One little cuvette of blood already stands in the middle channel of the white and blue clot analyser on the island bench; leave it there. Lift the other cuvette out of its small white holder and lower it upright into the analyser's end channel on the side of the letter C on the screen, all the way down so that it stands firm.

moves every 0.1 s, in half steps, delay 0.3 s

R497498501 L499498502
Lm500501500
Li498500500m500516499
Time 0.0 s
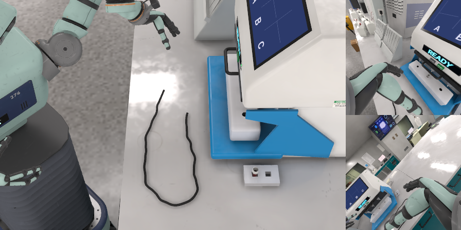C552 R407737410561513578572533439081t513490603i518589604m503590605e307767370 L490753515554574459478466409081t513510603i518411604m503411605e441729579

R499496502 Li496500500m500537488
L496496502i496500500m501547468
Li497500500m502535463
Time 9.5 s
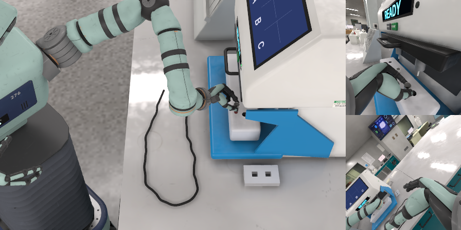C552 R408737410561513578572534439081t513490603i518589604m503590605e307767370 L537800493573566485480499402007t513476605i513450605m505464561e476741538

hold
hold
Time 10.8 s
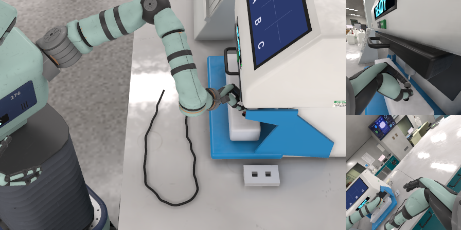C552 R408737410561513578572533439081t513490603i518589604m503590605e307767370 L543801493574566485480500402007t513476605i513450605m505464561e477742537

L497504501
L499504502
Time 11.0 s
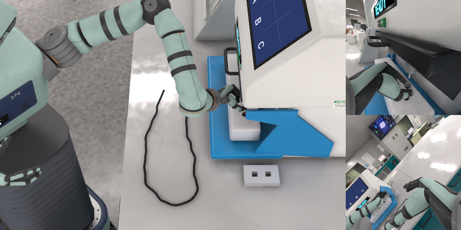C552 R408737410561513578572533439081t513490603i518589604m503590605e307767370 L543802493574566485480500402007t513476605i513450605m505464561e477742536

L499504502
hold
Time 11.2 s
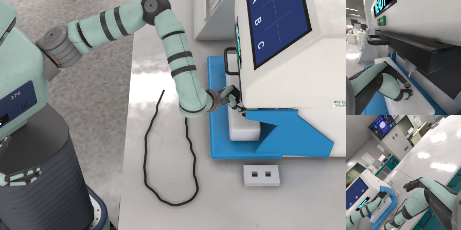C552 R408737410561513578572533439081t513490603i518589604m503590605e307767370 L543803493574566485480500402007t513476605i513450605m505464561e477743536

hold
hold
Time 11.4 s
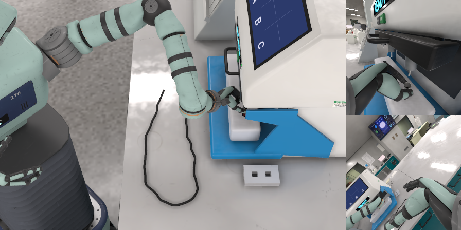C552 R408737410561513578572533439081t513490603i518589604m503590605e307767370 L543804493574566485480500402007t513476605i513450605m505464561e477743536

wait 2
L497502501
L498506503
L498506503
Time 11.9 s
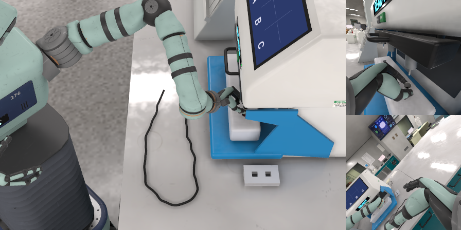C552 R408737410561513578572533439081t513490603i518589604m503590605e307767370 L543804493574566485480500402007t513476605i513450605m505464561e478743536

L497506501
L497504501
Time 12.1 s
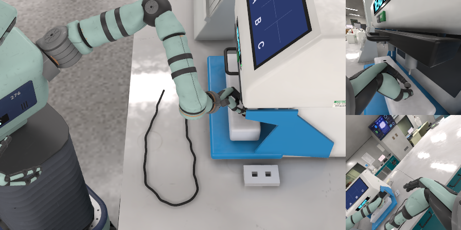C552 R408737410561513578572533439081t513490603i518589604m503590605e307767370 L543805493574566485480499402007t513476605i513450605m505464561e478744536

L497502501
L497502501
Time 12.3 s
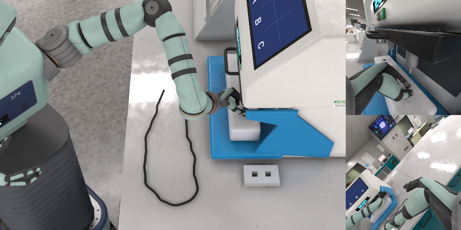C552 R408737410561513578572533439081t513490603i518589604m503590605e307767370 L543806494574566485480500402007t513476605i513450605m505464561e478744536

hold
L499498502
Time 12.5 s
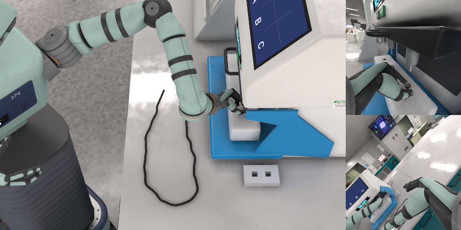C552 R408737410561513578572533439081t513490603i518589604m503590605e307767370 L543806493574566485480500402007t513476605i513450605m505464561e478744535

L499498502
hold
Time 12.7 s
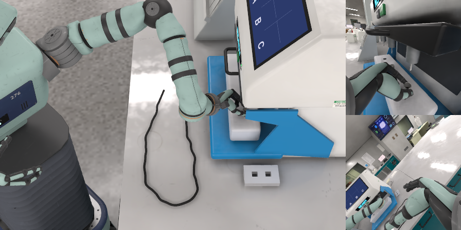C552 R408737410561513578572533439081t513490603i518589604m503590605e307767370 L543807493574566485480500402007t513476605i513450605m505464561e478745535

hold
L497498501
L497500501
L499502502
L499502502
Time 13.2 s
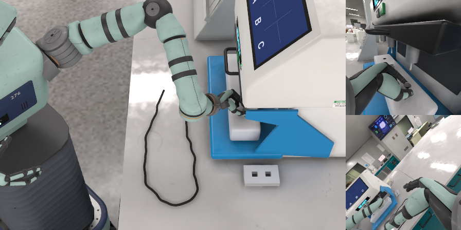C552 R408737410561513578572533439081t513490603i518589604m503590605e307767370 L543807493574566485480500402007t513476605i513450605m505464561e478745535

hold
hold
